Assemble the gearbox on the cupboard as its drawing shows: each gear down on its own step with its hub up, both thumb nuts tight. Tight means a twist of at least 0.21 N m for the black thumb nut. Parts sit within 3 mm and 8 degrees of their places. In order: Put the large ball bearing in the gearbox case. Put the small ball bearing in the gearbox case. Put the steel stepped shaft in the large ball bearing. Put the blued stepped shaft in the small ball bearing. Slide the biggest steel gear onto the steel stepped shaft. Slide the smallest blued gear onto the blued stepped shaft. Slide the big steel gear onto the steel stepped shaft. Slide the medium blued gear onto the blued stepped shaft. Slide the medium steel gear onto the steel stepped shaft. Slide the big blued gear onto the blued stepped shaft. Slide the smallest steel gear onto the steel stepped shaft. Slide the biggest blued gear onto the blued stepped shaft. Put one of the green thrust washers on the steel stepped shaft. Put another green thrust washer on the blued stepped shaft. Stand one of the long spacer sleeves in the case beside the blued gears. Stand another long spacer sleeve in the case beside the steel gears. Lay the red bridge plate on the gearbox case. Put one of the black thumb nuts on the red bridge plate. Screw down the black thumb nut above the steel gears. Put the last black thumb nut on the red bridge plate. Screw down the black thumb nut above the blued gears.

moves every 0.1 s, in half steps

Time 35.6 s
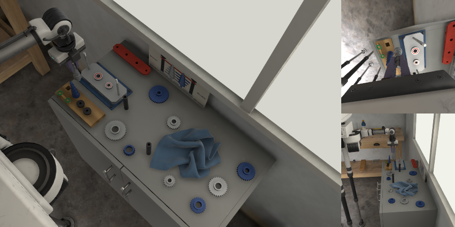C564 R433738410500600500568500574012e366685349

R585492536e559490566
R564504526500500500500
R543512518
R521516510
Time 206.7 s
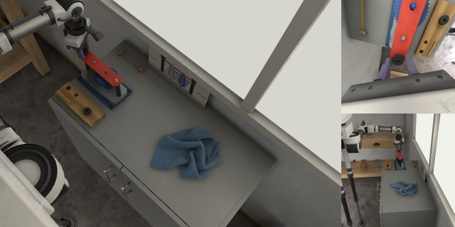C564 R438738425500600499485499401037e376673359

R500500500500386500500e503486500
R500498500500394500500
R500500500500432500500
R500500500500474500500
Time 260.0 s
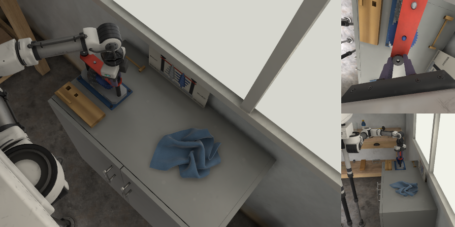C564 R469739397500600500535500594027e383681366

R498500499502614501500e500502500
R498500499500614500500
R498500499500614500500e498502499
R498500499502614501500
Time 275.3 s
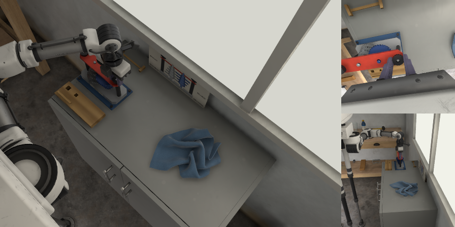C564 R469739397500600500575500434028e383684366

R500500500500516500500
hold
hold
R500500500500510500500
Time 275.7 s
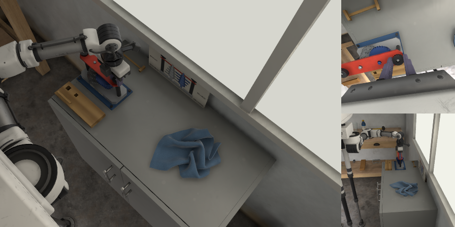C564 R469739397500600500571500430028e383684366

R500500500500518500500
R500500500500516500500
hold
hold
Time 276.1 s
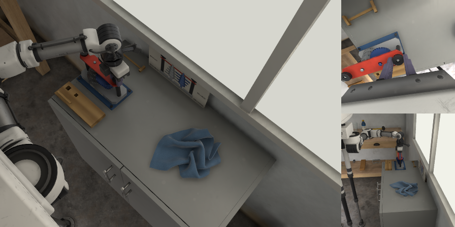C564 R469739397500600500565500424028e383684366

R500500500500510500500
R500500500500518500500
R500500500500516500500
hold
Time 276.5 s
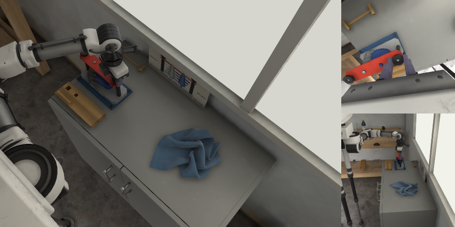C564 R469739397500600500558500419028e383685366

hold
R500500500500518500500
R500500500500532500500e500496500
R500500500500526500500
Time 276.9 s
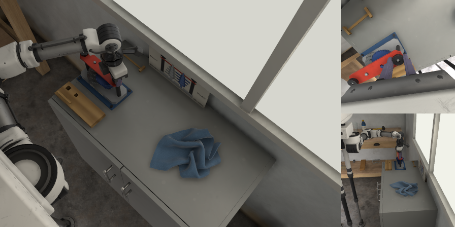C564 R469739397500600500551500414028e383684366

hold
hold
R500500500500500500510
hold
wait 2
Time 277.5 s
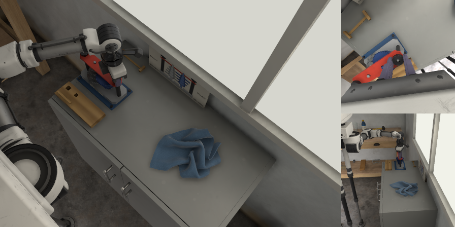C564 R469739397500600500544500410027e383684366

hold
hold
hold
hold
R500500500500456500500
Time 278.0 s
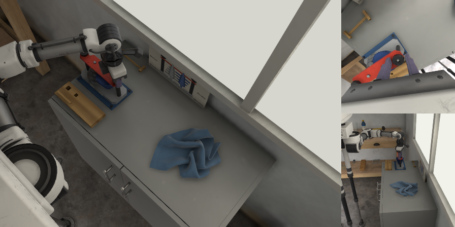C564 R469739397500600500546500411037e383684366

R500500500500414500500
R500502500500394500500
R500500500500392500500
R500500500500390500500
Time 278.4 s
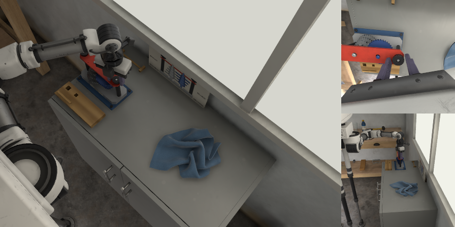C564 R469739397500600500595500468037e383686366

R500500500500390500500
R500500500500390500500
R500500500500398500500
R500500500500436500500
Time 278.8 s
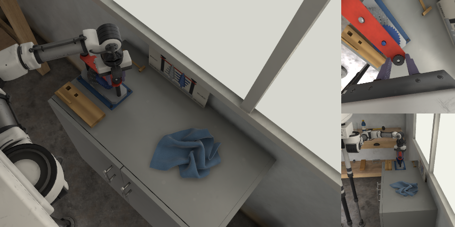C564 R469739397500600500591500541037e384688366

R500500500500476500500
hold
R500500500500500500481
hold
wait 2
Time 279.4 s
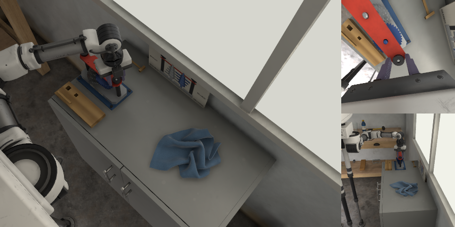C564 R469739397500600500589500545031e384688366

hold
hold
R498500499500502500490
R498500499500510500490
R498500499500518500500
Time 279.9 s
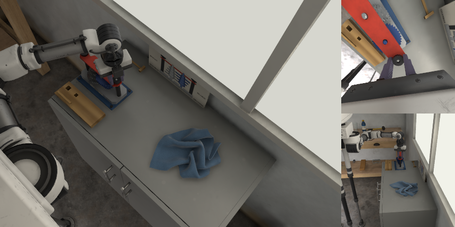C564 R469739397500600500590500543027e384688366

Re499452502
R498500499499508502500
hold
hold
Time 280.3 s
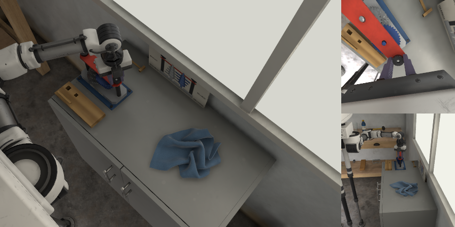C564 R469739397500600500593500538027e384687366

R498500499502502501512
hold
hold
hold
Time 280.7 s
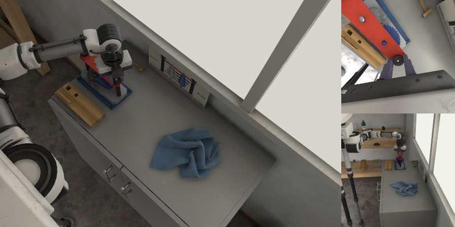C564 R469739397500600500593500537027e384687366

hold
hold
hold
hold
R500486500
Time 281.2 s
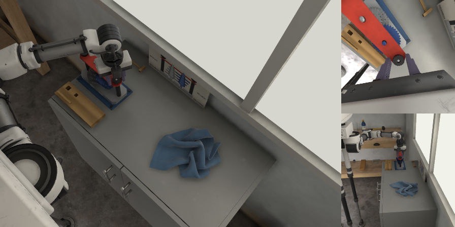C564 R469739397500600500593500537039e383687366

R501472498
R497462492
R493458481498500499510e486446488
R486450464e480436480
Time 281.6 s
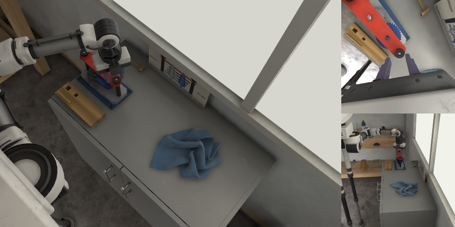C564 R468731394500600500593500537039e382681365

R479446445500500500530
R475444431
R470444421499500502535
R468446415e464472462
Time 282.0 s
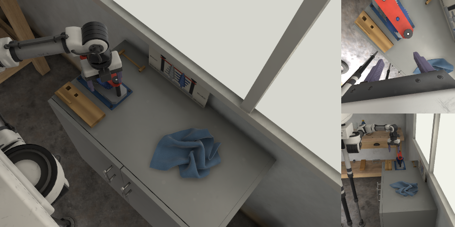C564 R462719379500600500593500537087e376674359

R468446415499500502528e464470459
R470452421e464476459
R472462431498500499509e470470456
R477472441e475468458
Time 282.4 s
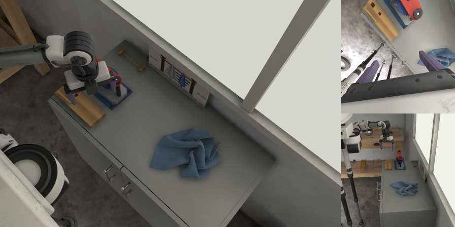C564 R456710364500600500593500537110e368667350

R482482453
R488494468
R493504481
R496506489
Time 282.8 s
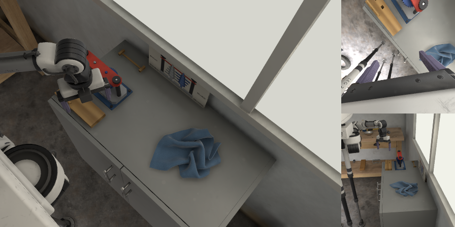C564 R453709358500600500593500537110e365666345

R498502493
hold
hold
hold
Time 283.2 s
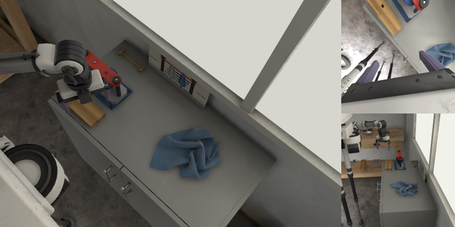C564 R453709357500600500593500537110e364666344

hold
hold
hold
hold
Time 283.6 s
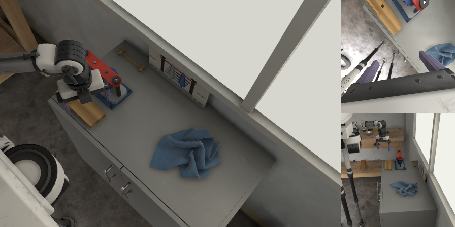C564 R453709357500600500593500537110e364666344

hold
hold
hold
hold
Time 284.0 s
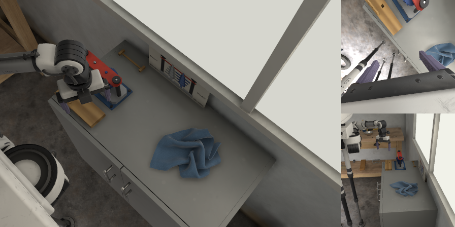C564 R453709357500600500593500537110e364666344

done
